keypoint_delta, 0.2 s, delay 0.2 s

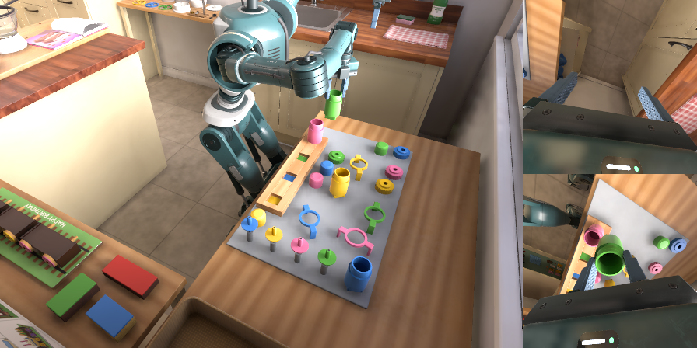R 257 556 1015, 1 100 1, 97 -1 23, 47. L 484 450 1458, 0 100 0, 32 0 95, 110. Base. Camera 791, 0 68 74, 100 0 0

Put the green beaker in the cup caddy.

R430526422504498501492500495 L500500500500500500500500500 B500500500
